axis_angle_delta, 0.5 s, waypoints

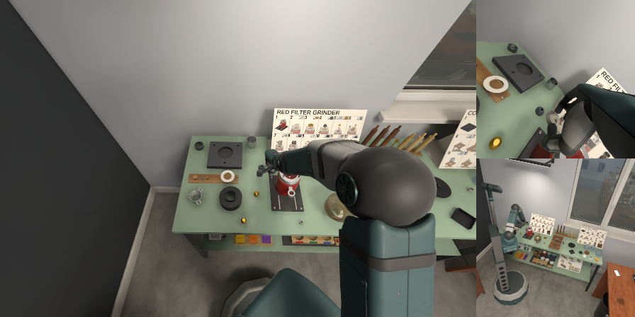R 379 489 158, 0 1 -100, 57 82 1, 13, tips 17 27 106, 18 66 108, 6 44 65. Base. Head 49 54. Camera -13 228 861, 38 44 -81, 76 -65 0

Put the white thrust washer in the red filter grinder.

position: 6.7 -7.4 1.0; rotation: -0.05 0.00 -1.00 9.4; gripper: 0.9; thumb: 0.0 0.1 -0.1; index: 0.1 -0.4 -0.2; middle: 0.0 0.0 0.0
base: 0.0 0.0 0.0
